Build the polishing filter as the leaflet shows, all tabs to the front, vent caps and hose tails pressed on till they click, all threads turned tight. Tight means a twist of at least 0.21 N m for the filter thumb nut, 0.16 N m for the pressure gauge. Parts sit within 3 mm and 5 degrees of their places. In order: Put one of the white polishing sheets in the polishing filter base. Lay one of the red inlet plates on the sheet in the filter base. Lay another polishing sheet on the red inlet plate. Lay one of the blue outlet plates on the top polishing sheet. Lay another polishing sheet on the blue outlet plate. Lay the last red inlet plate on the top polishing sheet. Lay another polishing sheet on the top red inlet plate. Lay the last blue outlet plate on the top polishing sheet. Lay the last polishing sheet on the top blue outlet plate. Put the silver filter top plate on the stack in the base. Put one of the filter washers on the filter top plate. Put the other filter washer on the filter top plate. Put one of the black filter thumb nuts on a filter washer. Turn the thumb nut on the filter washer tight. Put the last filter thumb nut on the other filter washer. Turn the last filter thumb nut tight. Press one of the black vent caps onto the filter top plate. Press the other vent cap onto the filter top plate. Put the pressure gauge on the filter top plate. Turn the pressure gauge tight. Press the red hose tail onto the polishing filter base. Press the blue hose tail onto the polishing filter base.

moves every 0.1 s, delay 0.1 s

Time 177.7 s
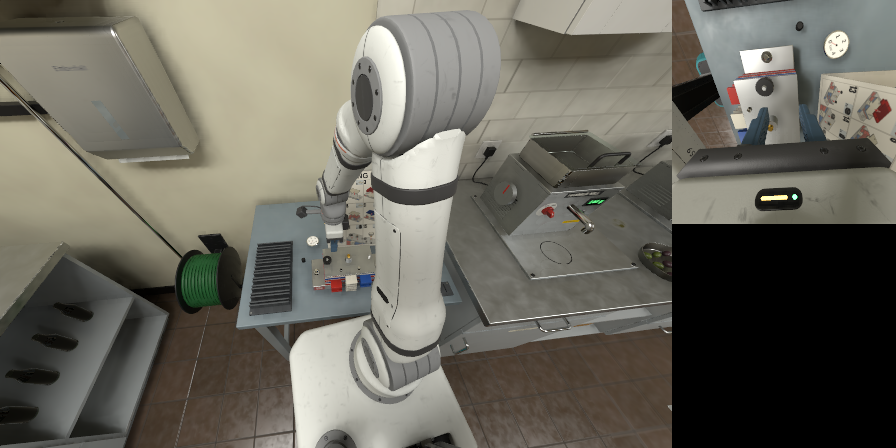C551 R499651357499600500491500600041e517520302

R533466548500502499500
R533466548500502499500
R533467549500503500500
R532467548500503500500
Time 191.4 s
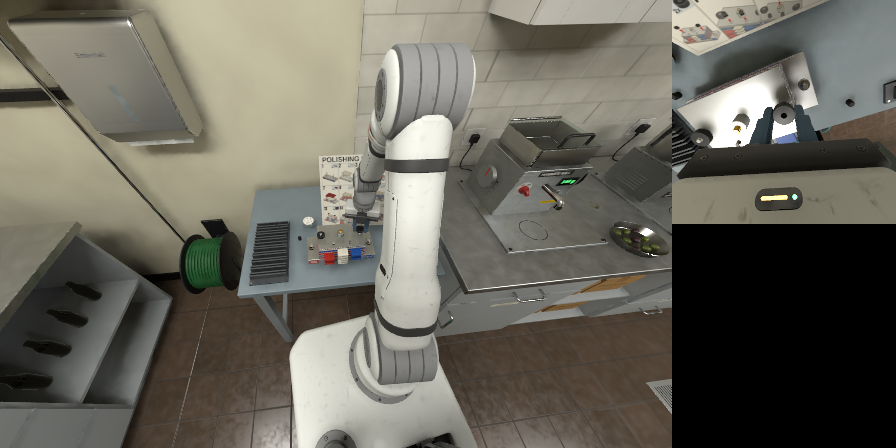C551 R521663376500600500598500482028e525528323

R500509499500504500500
R500507500500525500500
R500503500500547500500
R500501500500558500500
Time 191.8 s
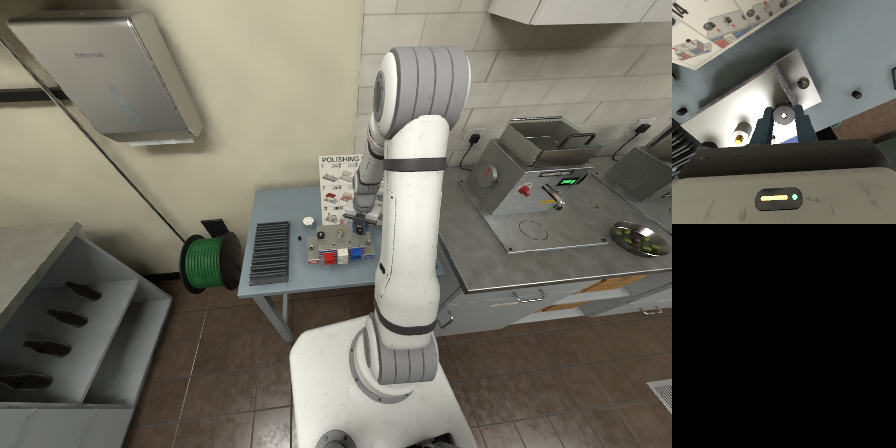C551 R521665376500600500591500459027e525529324

R500501500500561499500
R501501500500561499500
R501501499500561499500
R501501499500561499500
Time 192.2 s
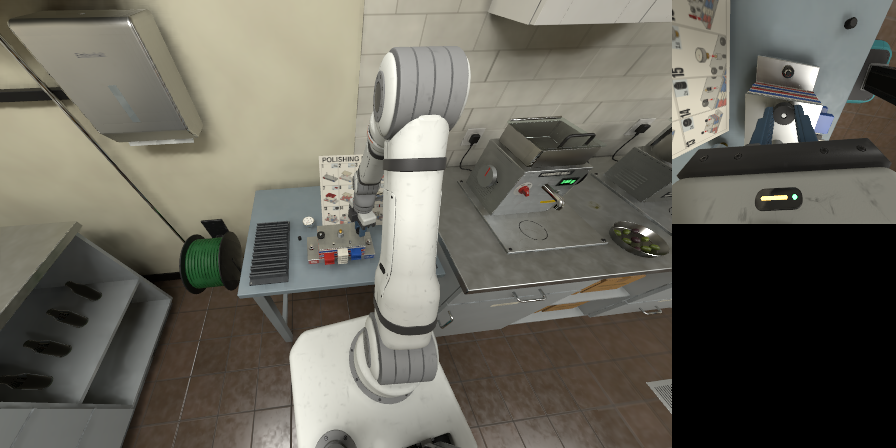C551 R521665377500600500514500401027e525529325

R501501499500561500500
R501501499499561500500
R501501499499560499500
R501501498499560499500
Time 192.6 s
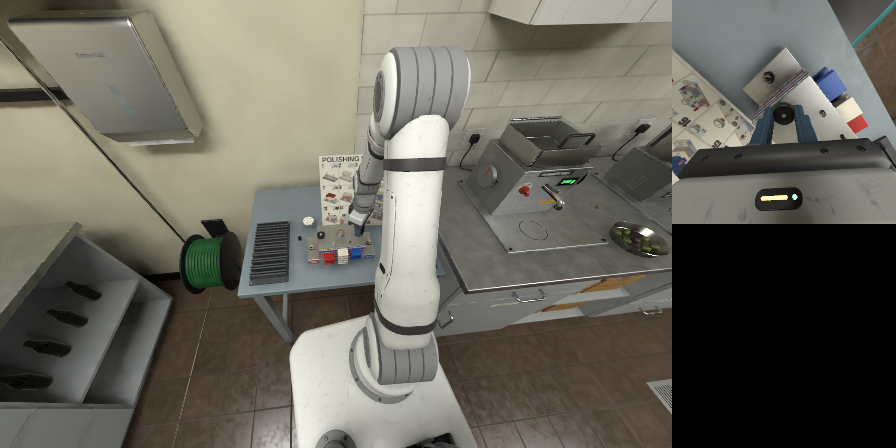C551 R521665377500600501440500420027e525530325

R501501498499561500500
R501501498499561500500
R501501498499561500500
R500501498499561500500
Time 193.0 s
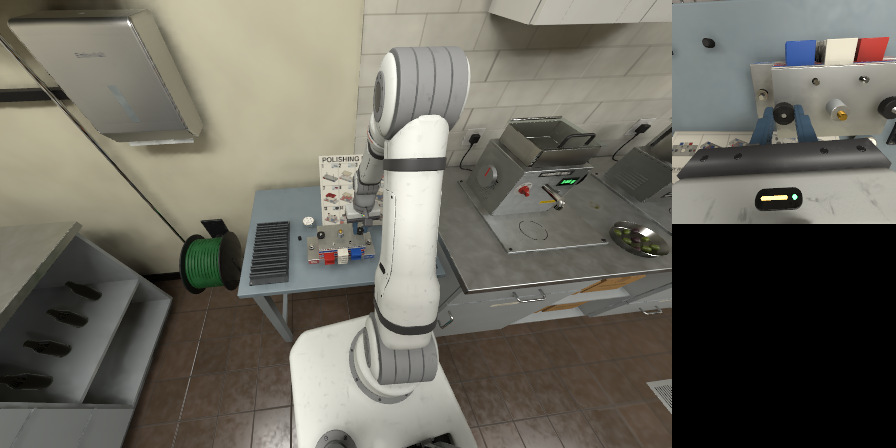C551 R522665377500600500400500496027e525530325

R500501498499561500500
R500501498499561500500
R500501498499561500500
R500501498500561500500
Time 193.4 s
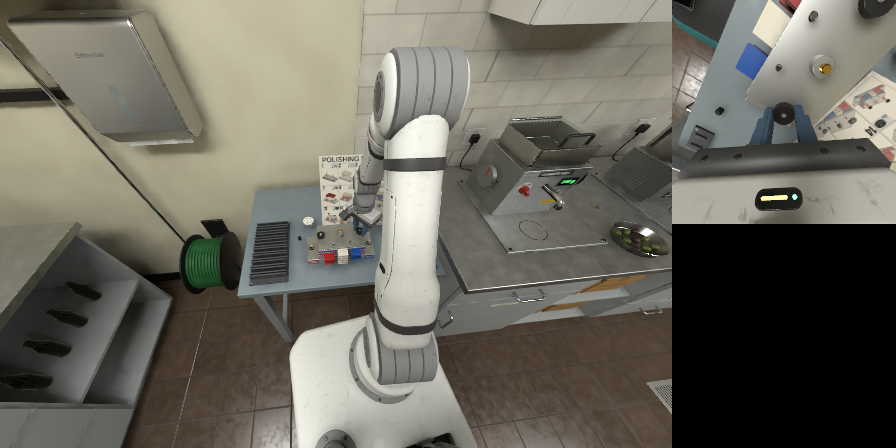C551 R522665377500600500435500576027e525530325

R499501498500561500500
R499501498499560500500
R499501498499560500500
R499501499500561500500
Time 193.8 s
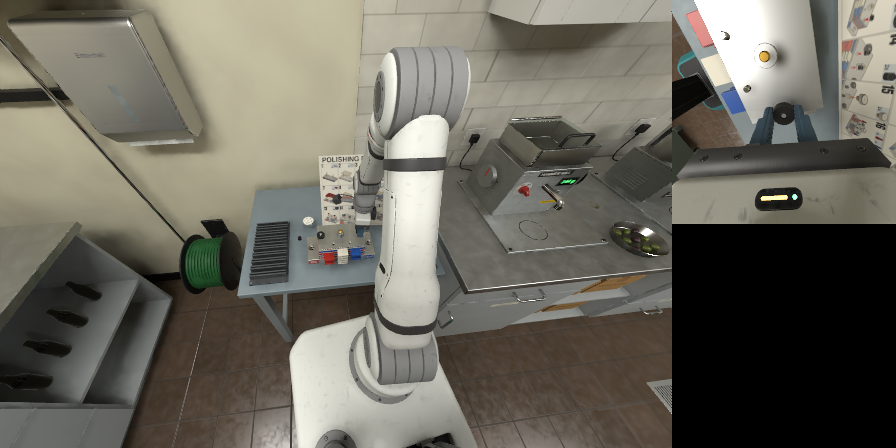C551 R522665376500600500529500596027e525530325

R499501499500561500500
R499501499499561500500
R499501499499557500500
R499501499500536500500
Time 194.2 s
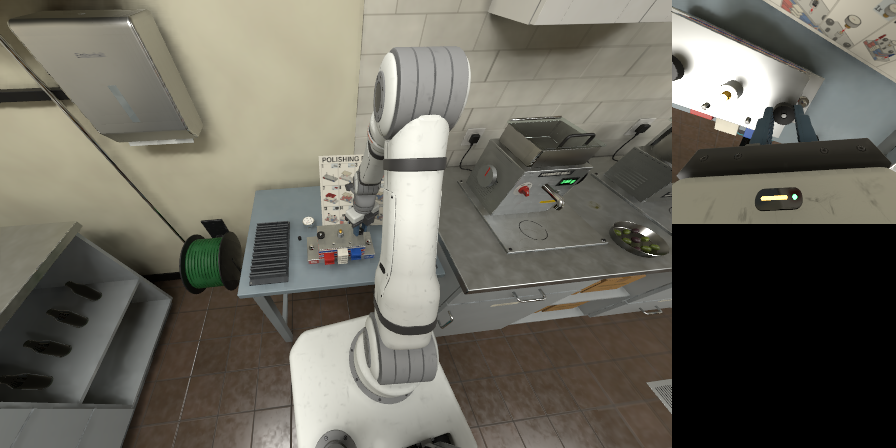C551 R522665376500600500588500547027e525530325

R500501499500513500500
hold
hold
R500501499499500500510
R500501499499500500508
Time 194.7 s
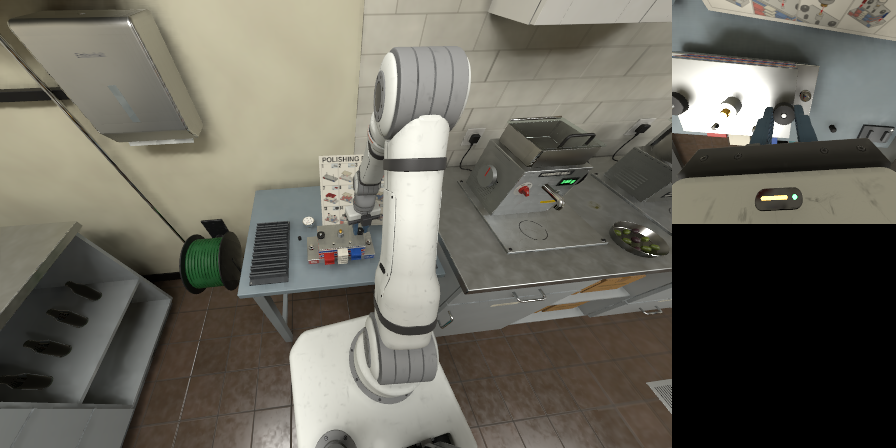C551 R522665376500600501596500528027e525530325

hold
R500500500
R500499500500486500500
R500500500500463500500
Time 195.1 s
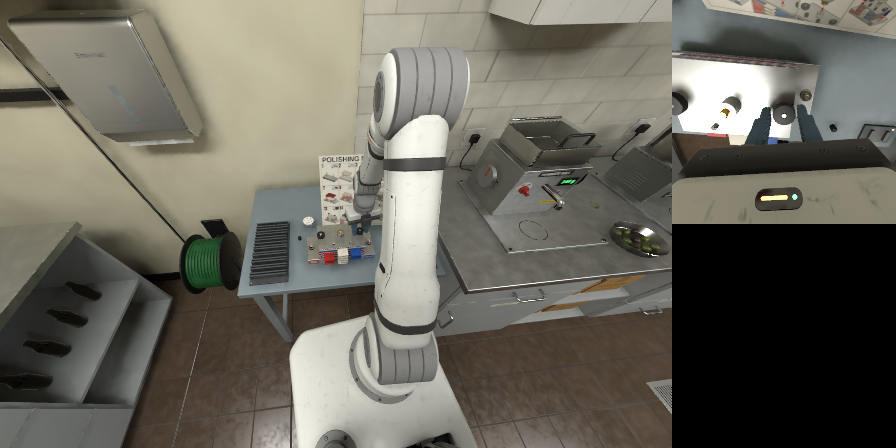C551 R522666376500600500596500527035e525530325

R500500500500446500500
R500500500500440501500
R500499500500439501500
R500500500500439501500
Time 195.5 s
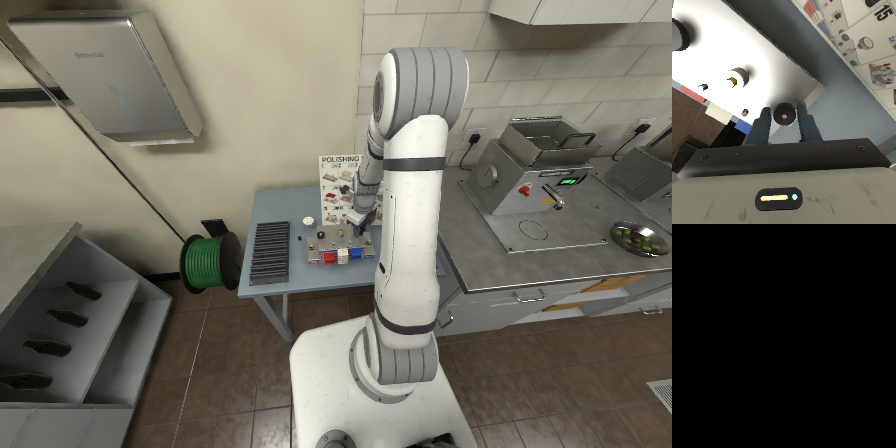C551 R521666376500600500547500588035e525530325

R500500500500439500500
R500500500500439500500
R500499500500439501500
R500500500500439501500
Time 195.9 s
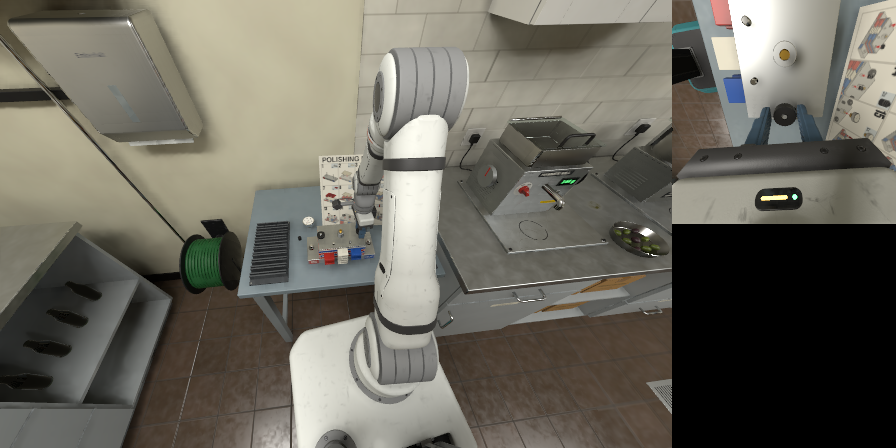C551 R521666376500600500471500596035e525530325

R500500500500440500500
R500500500500440500500
R500500500500439500500
R501500500500439501500
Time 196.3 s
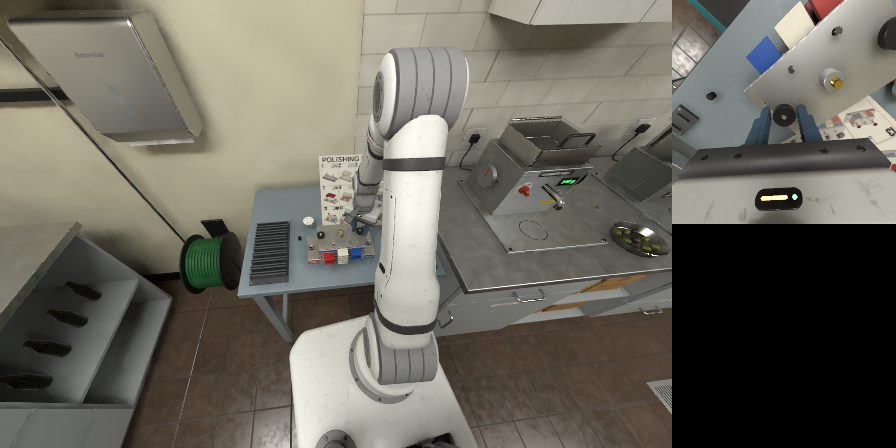C551 R522666376500600500404500527035e525530325

R500500500500439501500
R500499500500439500500
R500499500500439500500
R500500499500440500500
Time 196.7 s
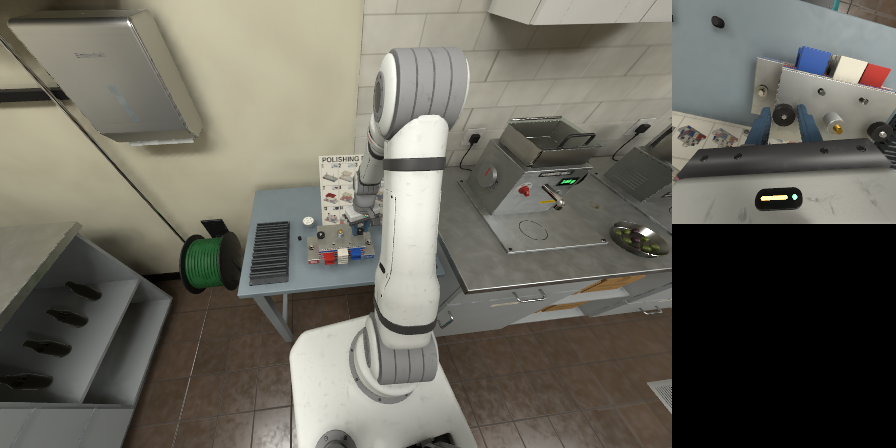C551 R522666376500600500419500441035e525530325

R500500500500440500500
R500500500500439500500
R500500500500439500500
R500500500500439501500
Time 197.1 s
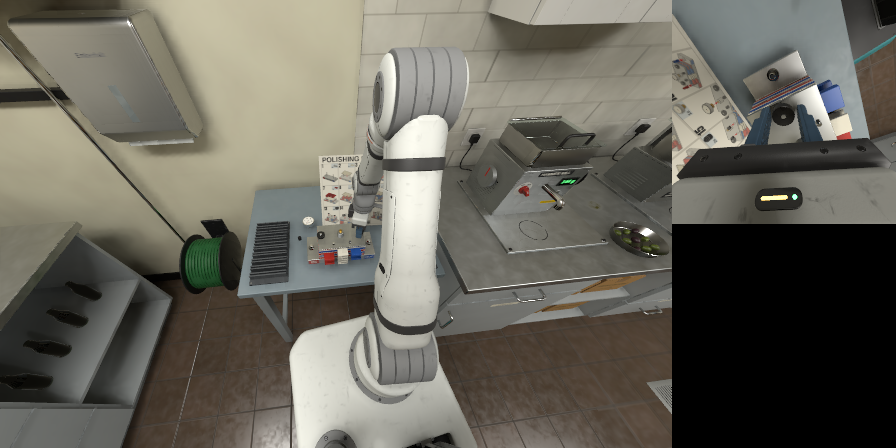C551 R522666376500600500496500400035e525530325

R500500500500439501500
R500500500500440500500
R500500500500440500500
R500500500500439501500
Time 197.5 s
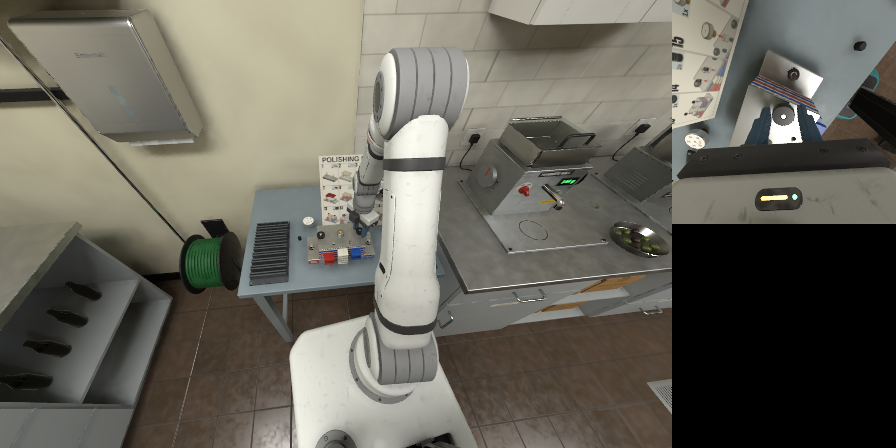C551 R521666376500600500567500426035e525530325

R500499500500452501465
R500499500500476500500
hold
hold
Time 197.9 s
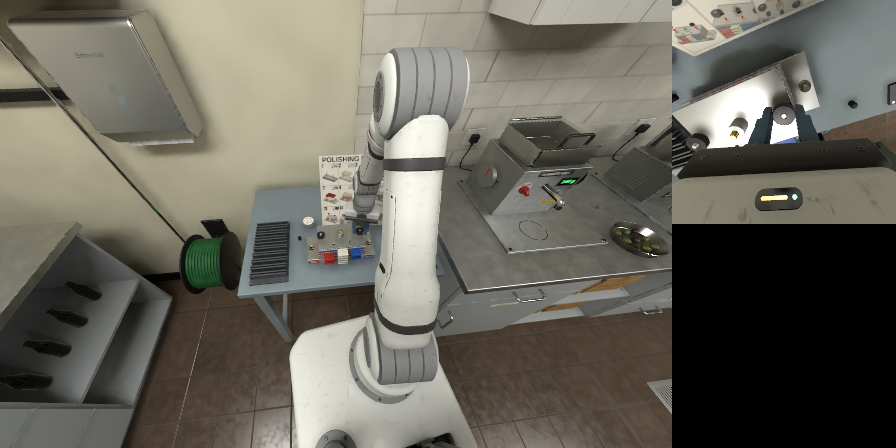C551 R521666376500600500598500483029e525530325

R500500499500514500500
R500500499500538500500
R500500499500555499500
R500500499500560499500
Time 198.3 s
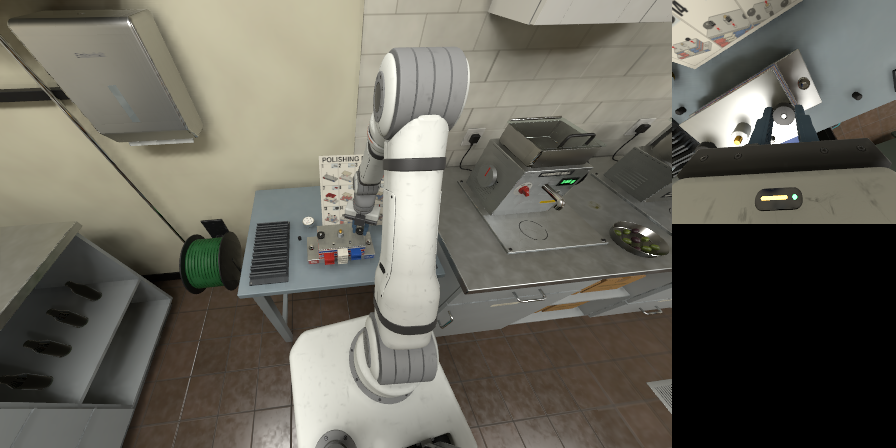C551 R521666376500600500591500459029e525530325

R501500499500560499500
R501500499500561499500
R501500499500561499500
R501500499499561499500
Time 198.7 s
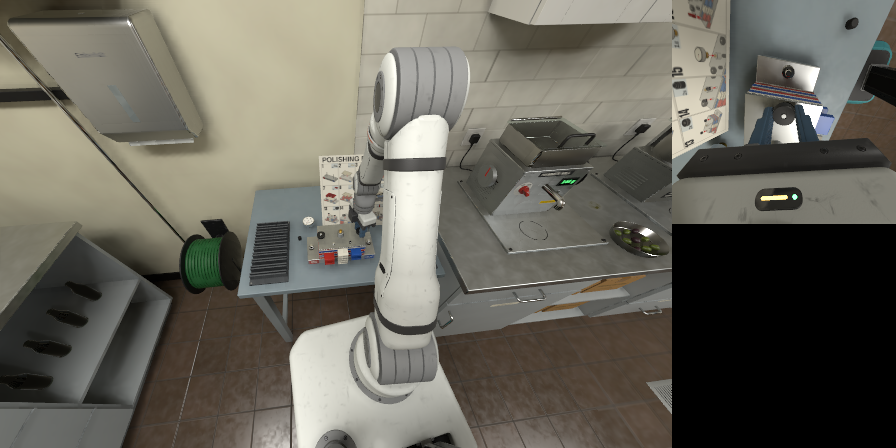C551 R521666376500600500526501403029e525530325

R501500499499561499500
R501500499499561499500
R501500498499560499500
R501500498499560500500
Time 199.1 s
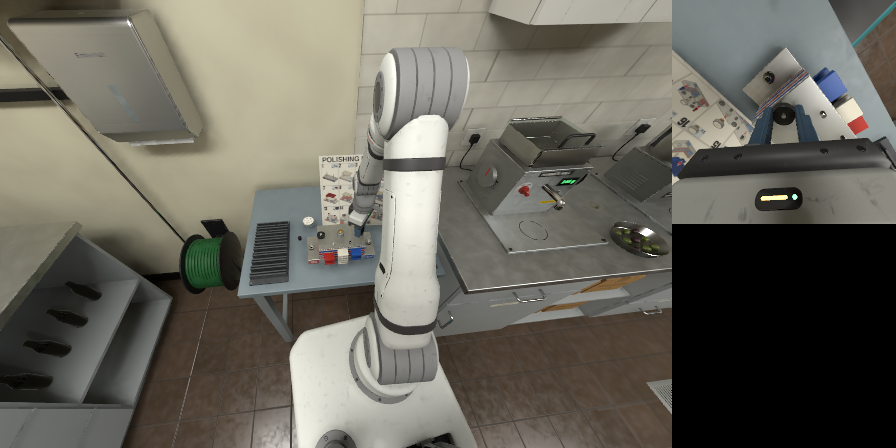C551 R521666377500600500440500420029e525530325

R501500498499561500500
R500500498499561499500
R500500498499561500500
R500500498499561500500
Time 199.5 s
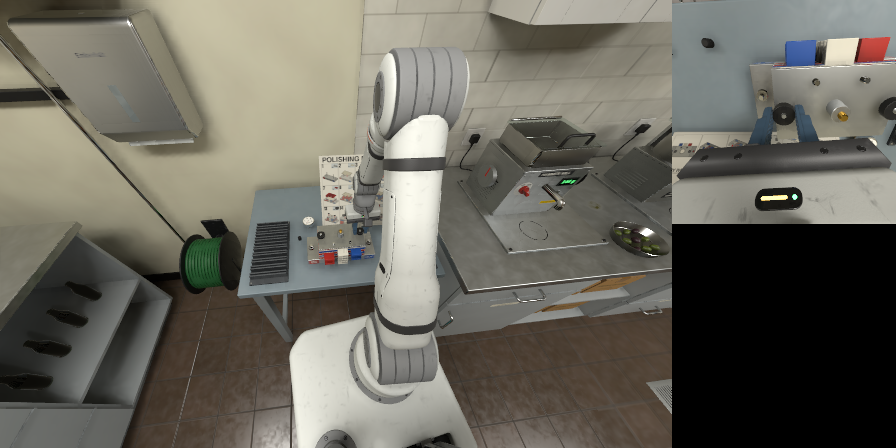C551 R521666377500600500400500507029e525530325

R500500498499561499500
R500500498499561500500
R500500498499560500500
R500500498499560499500
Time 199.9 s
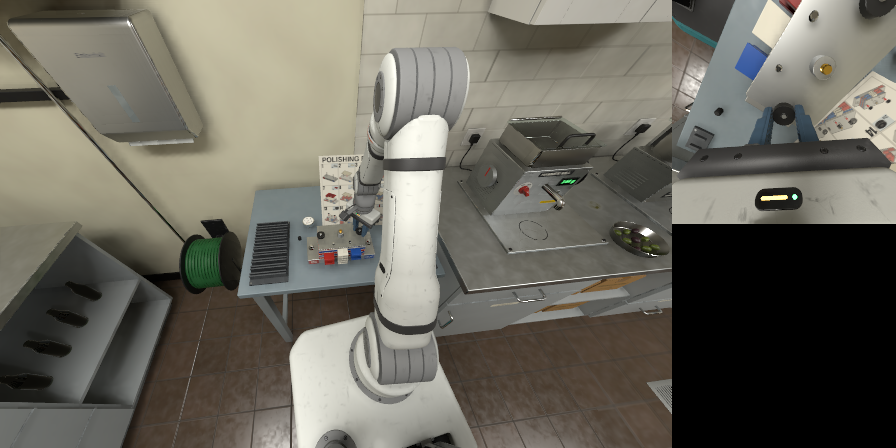C551 R522666377500600500435500576029e525530325

R500500498499561499500
R499500499499561500500
R499500499499561500500
R499500499499561500500
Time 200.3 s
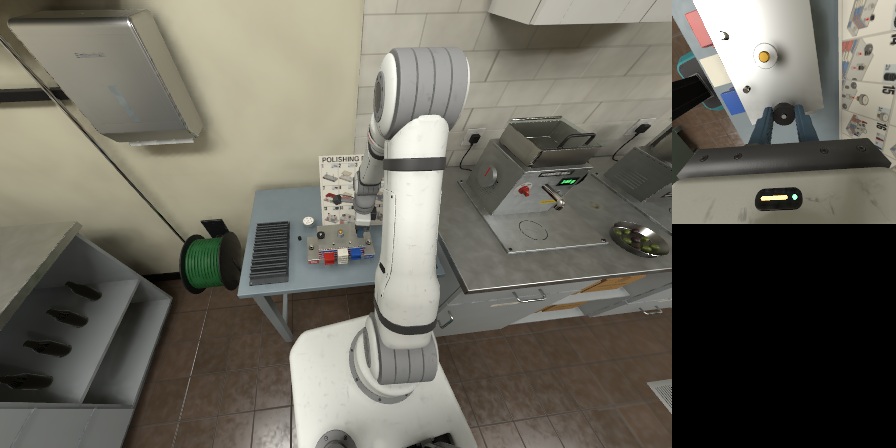C551 R522666376500600501518500598029e525530325

R500500499499561500500
R500500499499561500500
R500500499499547500500
R500500499499523500500
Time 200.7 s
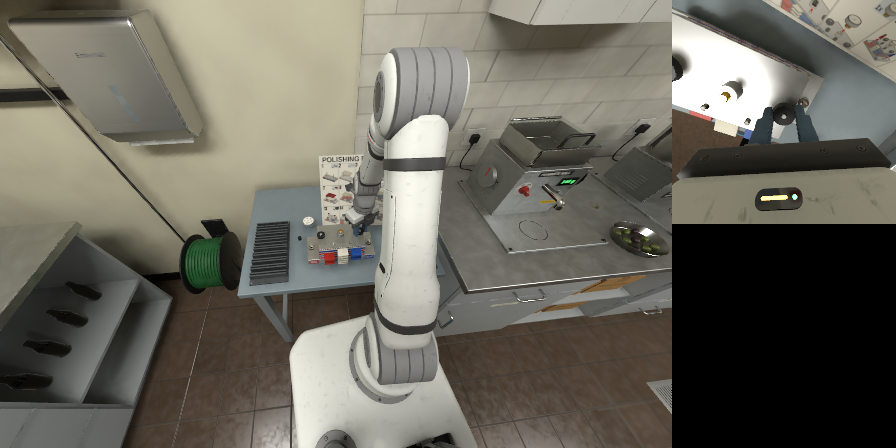C551 R522666376500600501588500547029e525530325

hold
hold
R500500499500500500510
R500500499500500500506
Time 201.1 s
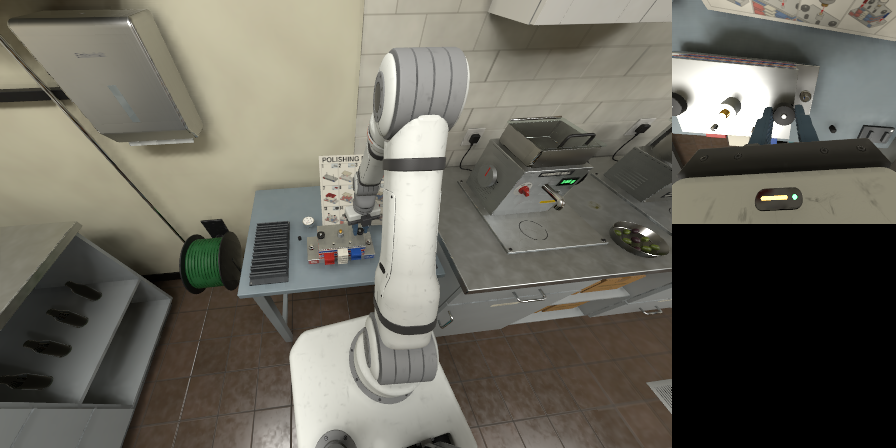C551 R522666376500600501596500528029e525530325

hold
hold
R500500501499496500500
R500500501499475500500
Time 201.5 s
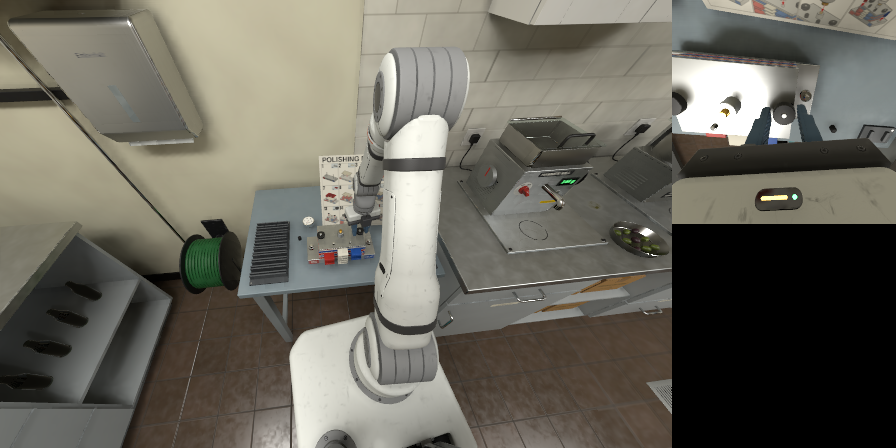C551 R522666376500600500596500528035e525530325

R500500500500453501500
R500499500500442501500
R500499500500440500500
R500500500500439500500
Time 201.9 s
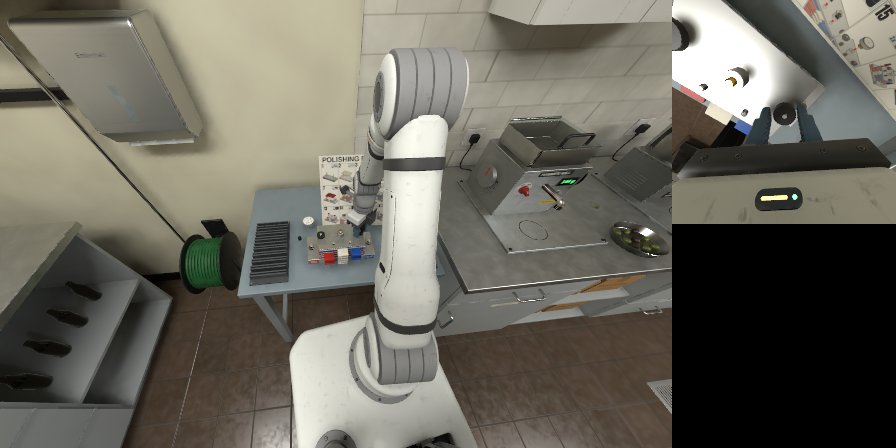C551 R522666376500600500557500582035e525530325

R500500500500439501500
R500500500500439501500
R500500500500439501500
R500500500500439500500
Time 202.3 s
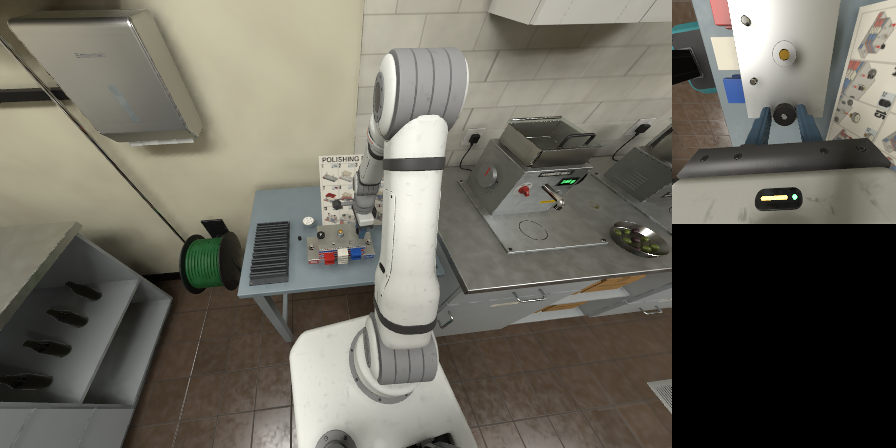C551 R521666376500600500460500592035e525530325

R500499500500440500500
R500499500500440501500
R500500500500439501500
R500500500500439500500
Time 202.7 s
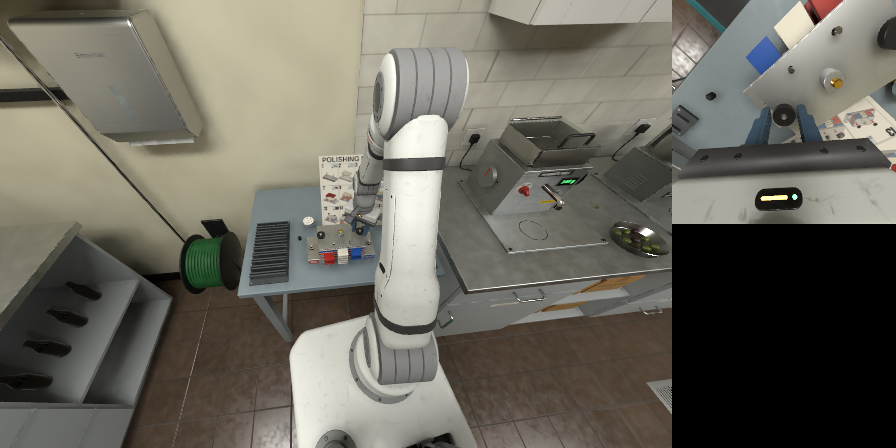C551 R521666376500600500407500537035e525530325

R500500499500439500500
R500500499500439500500
R501500500500439500500
R500500500500439500500
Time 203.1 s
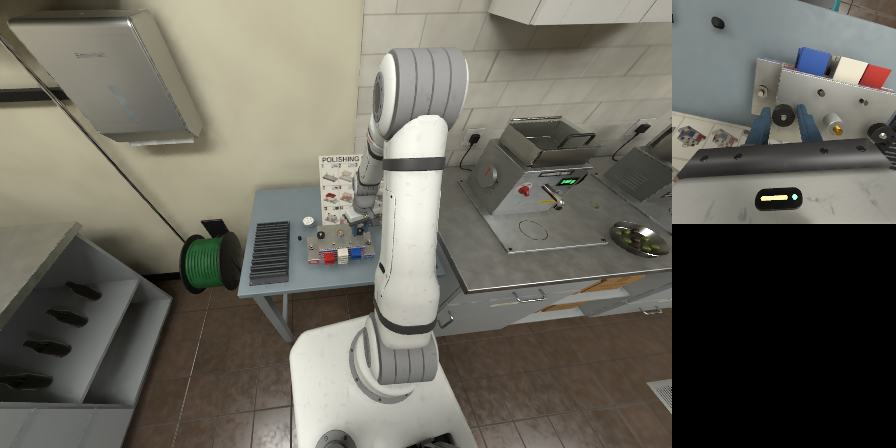C551 R522666376500600500419500441035e525530325

R500500500500440500500
R500499500500440501500
R500499500500439501500
R500500500500439500500
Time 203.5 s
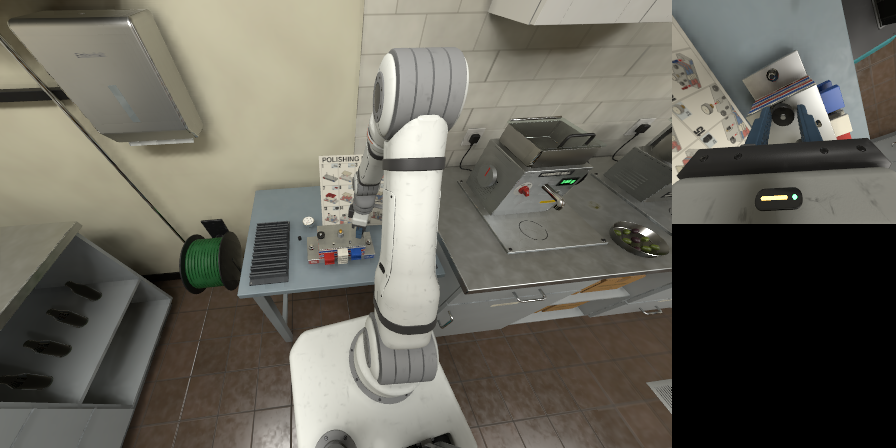C551 R521666376500600500496500400035e525530325

R500500500500439500500
R500500500500439500500
R500500500500440501500
R500500500500440501500
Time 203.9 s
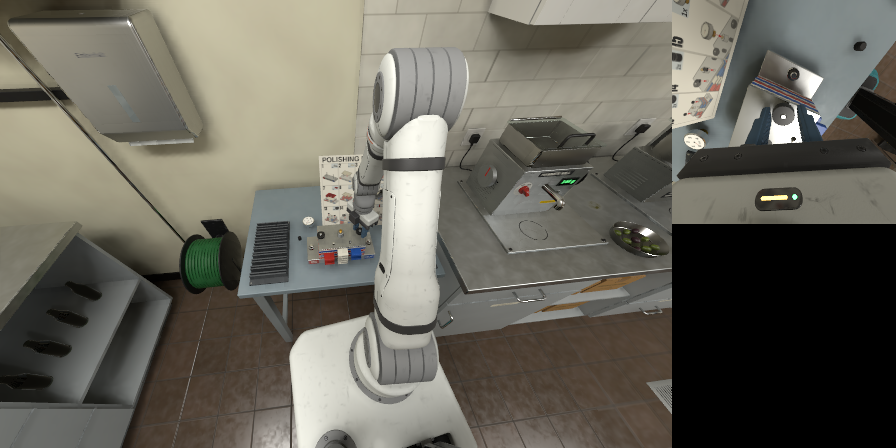C551 R521666376500600500568500426035e525530325

R500500500500443500465
R500500500500464500500
R500499500500487500500
hold
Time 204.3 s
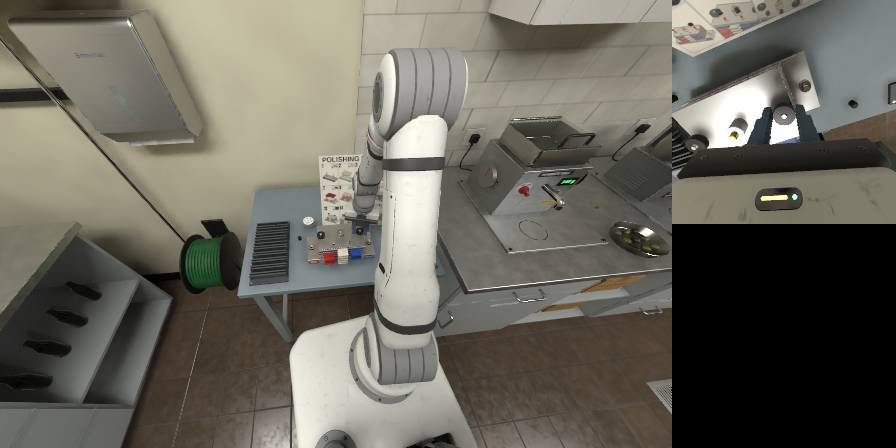C551 R521666376500600500598500482029e525530325

hold
hold
R500499500501504500500
R500499500501525500500
R500499500500547500500
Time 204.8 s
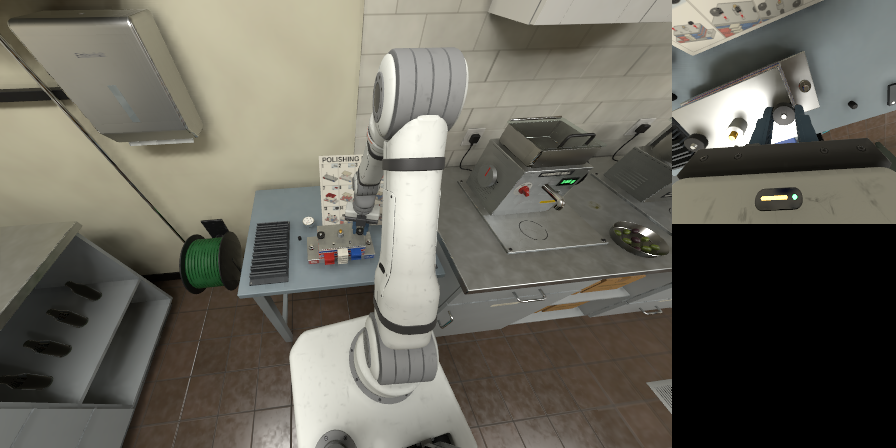C551 R521666376500600500597500476028e525530325

R500499500500558500500
R501499500500561500500
R501499500500561500500
R501499499500561499500
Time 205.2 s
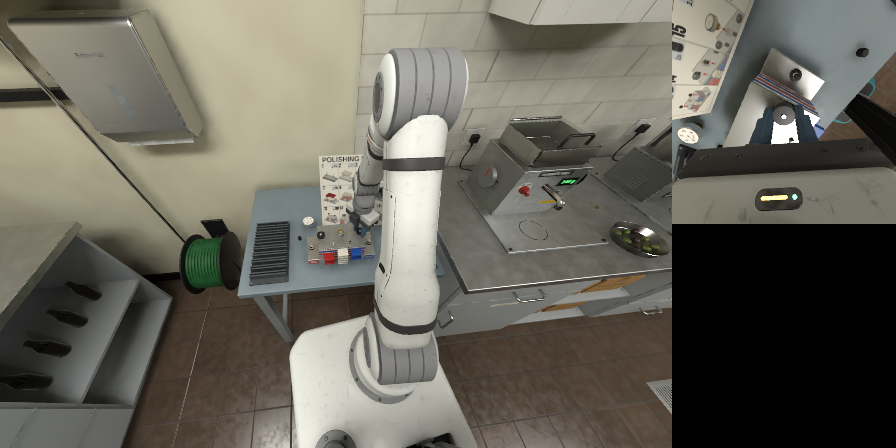C551 R521666376500600500556500417028e525530325

R501499499500561499500
R501499499500561499500
R501499499500560499500
R501499498500560499500
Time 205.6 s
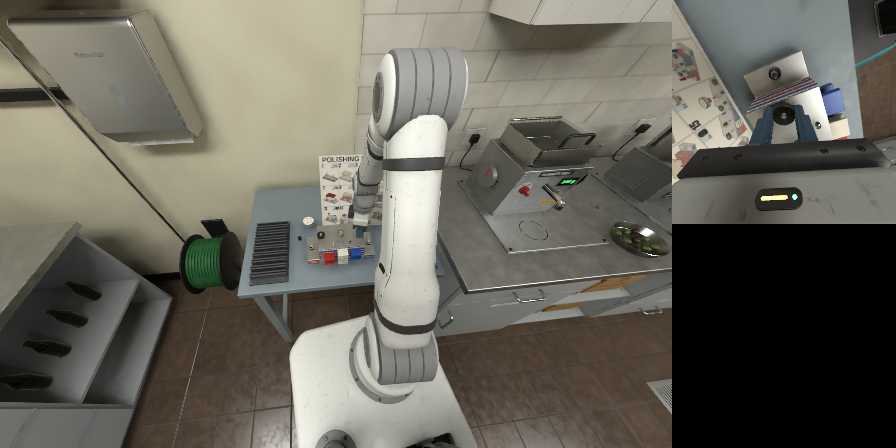C551 R521666376500600500470500405028e525530325

R501499498500561499500
R501499498500561500500
R501499498500561500500
R500499498499561500500
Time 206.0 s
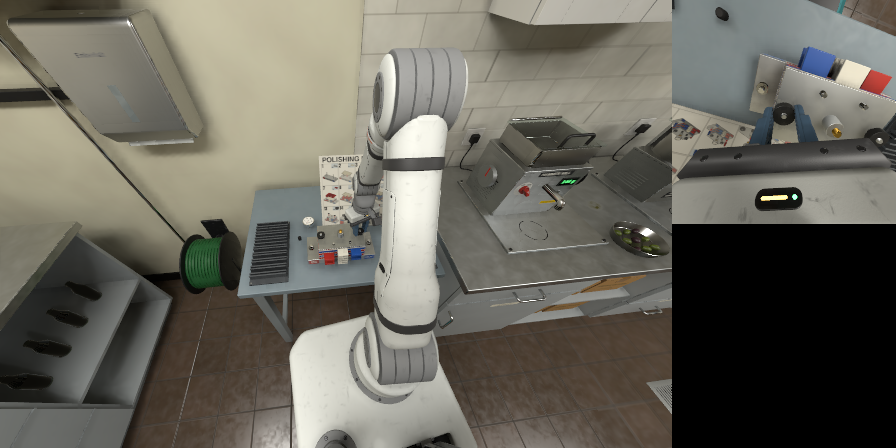C551 R522666377500600500403500474028e525530325

R500499498499561500500
R500499498499561499500
R500499498499561499500
R500499498500560500500
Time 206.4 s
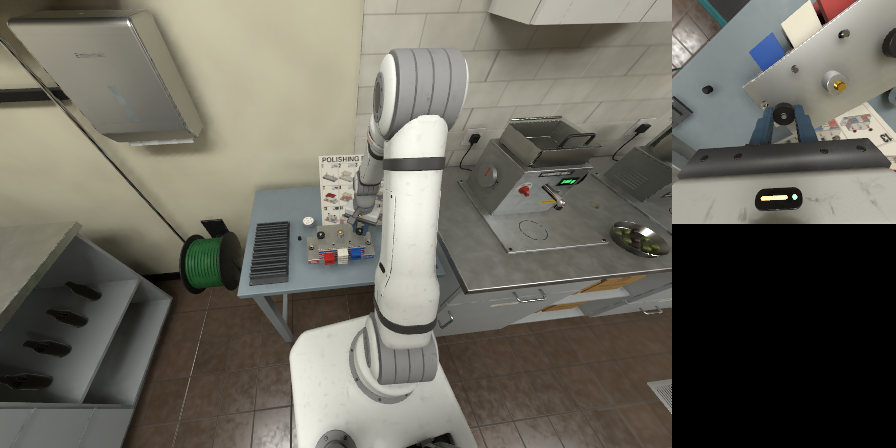C551 R522666377500600500413500550028e525530325

R499499498500560500500
R499499498500561500500
R499499498500561500500
R499499499500561500500
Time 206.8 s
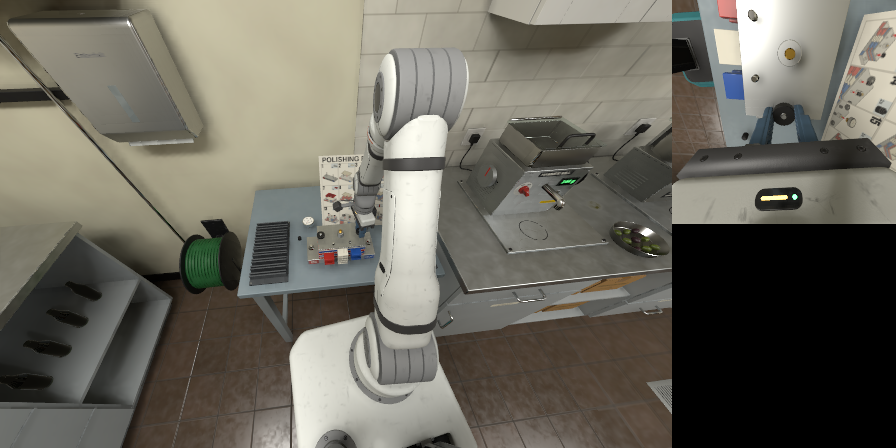C551 R522666376500600500496500600027e525530325

R499499499500561500500
R499499499500561500500
R499499499499561500500
R499499499499556500500
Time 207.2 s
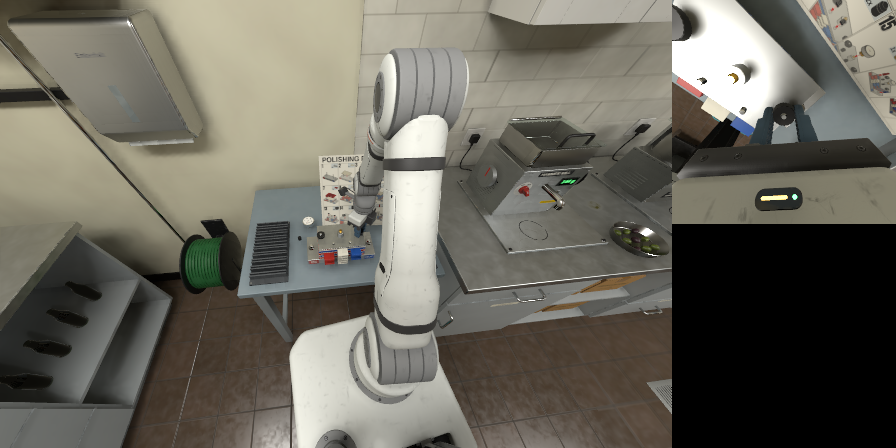C551 R522666376500600500576500565027e525530325

R500499500500536500500
hold
R500499500
R500499500500500500500
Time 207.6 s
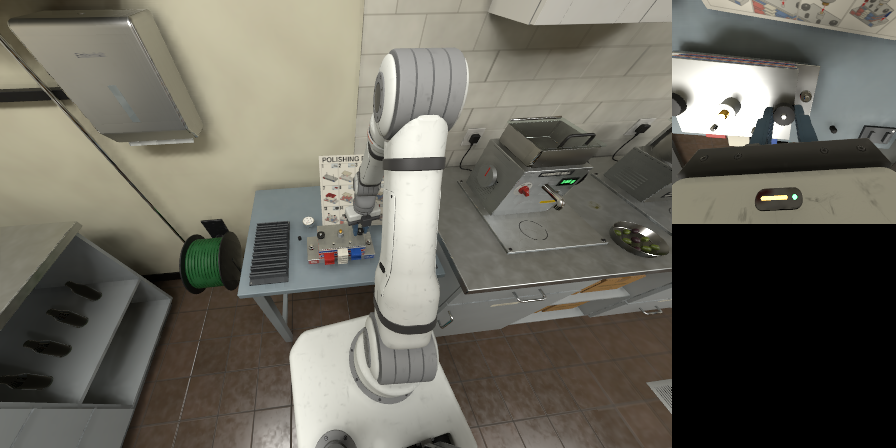C551 R522666376500600500596500528027e525530325

hold
R500499500500500500510
R500499500500500500508
hold
hold
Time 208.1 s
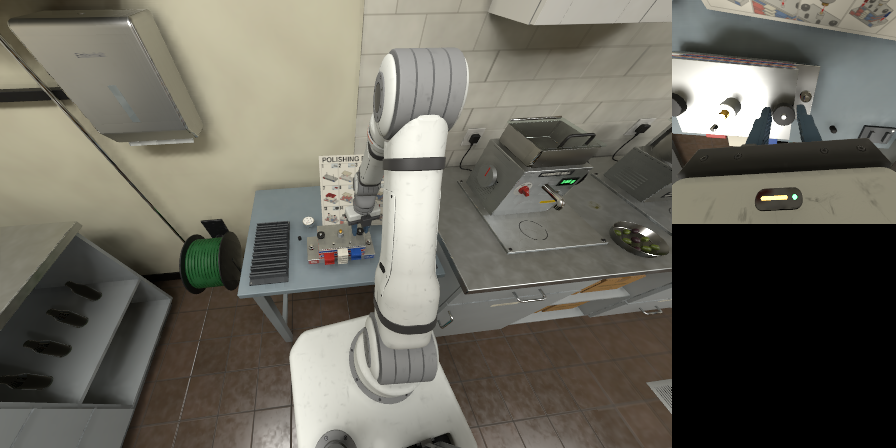C551 R522666376500600500596500528035e525530325

R500500499500496500500
R500500499500475500500
R500500500500453500500
R500500500500442500500
